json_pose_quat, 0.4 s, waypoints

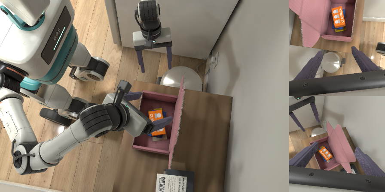R 559 -152 383, 39 46 -80, 90 -37 22, 114. L 508 46 190, 25 -31 -92, -89 -44 -10, 90. Base. Camera 600 -348 1262, -8 24 -97, 94 35 1
{"right": {"position": [0.559, -0.152, 0.383], "rotation": [0.077, -0.768, -0.555, -0.309], "gripper": 0.114}, "left": {"position": [0.508, 0.046, 0.190], "rotation": [0.065, 0.826, -0.526, 0.193], "gripper": 0.090}, "base": [0.000, 0.000, 0.000]}

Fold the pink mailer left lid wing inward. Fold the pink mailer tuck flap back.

{"right": {"position": [0.599, -0.213, 0.342], "rotation": [0.090, -0.647, -0.698, -0.294]}, "left": {"position": [0.569, 0.067, 0.189], "rotation": [0.002, 0.841, -0.519, 0.150]}}
